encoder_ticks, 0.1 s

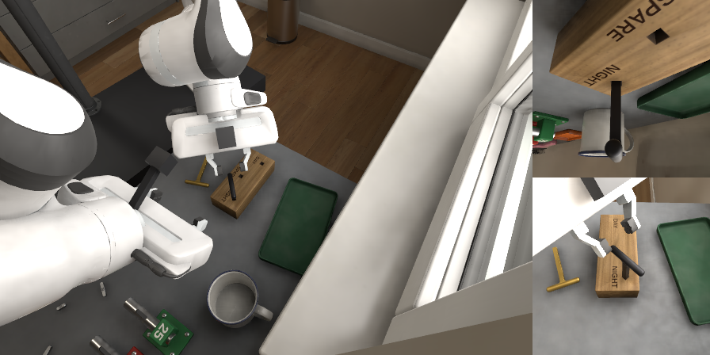R joints 17 -5 3 140 62 54 59, 480 -98 190, -10 72 -69, 99 14 0, 80. L joints -67 -10 111 136 153 3 -141, 453 46 126, 55 -42 -72, 61 80 0, 36. Camera 725 -169 619, -34 42 -84, 76 65 1
2246,1988,2078,3640,2757,2660,2722,80,1288,1932,3316,3594,3792,2088,441,36

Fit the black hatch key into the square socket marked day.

2246,1988,2078,3640,2757,2660,2722,80,1214,1861,3402,3580,3725,2130,557,36
